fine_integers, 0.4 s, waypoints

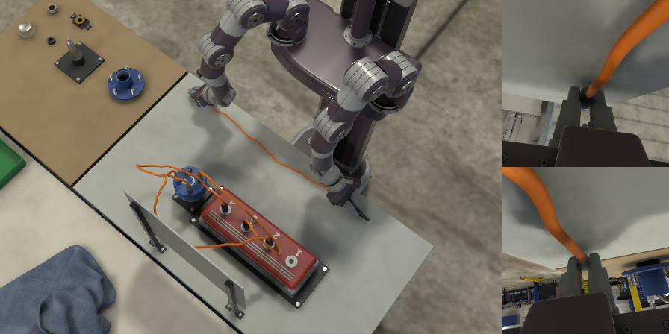R 277 -442 25, -1 -74 -68, 100 -3 2, 11. L 278 299 25, 0 73 -68, -100 -3 -3, 15. Base. Camera 989 453 1852, -31 -27 -91, -63 77 -1
27678,-44168,2511,17681,16911,-7548,1122,27838,29864,2498,-17646,16924,7424,1467,0,0,0

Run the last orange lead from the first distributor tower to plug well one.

30196,-41055,11468,22274,13225,-6015,0,30120,29481,10309,-22137,13438,5448,0,-2,-4,-1
